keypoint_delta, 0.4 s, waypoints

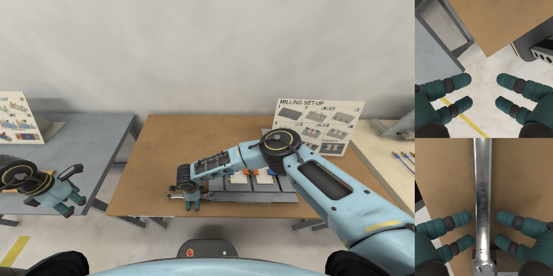R -53 667 203, 8 100 0, 2 0 100, 28, tips 18 -22 109, 19 22 109, -19 22 109, -19 -22 109. L -448 506 143, -1 100 0, 82 1 -58, 29, tips 19 23 109, 19 -23 109, -19 -23 109, -19 23 109. Base. Head 0 50. Camera 667, 0 76 64, 100 0 0

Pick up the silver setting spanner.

R497499498501500505501500496t500500500i500500500m500499500r500500500 L500500500503500497496500503t500501500i500499500m500500500r500500499 B500500500
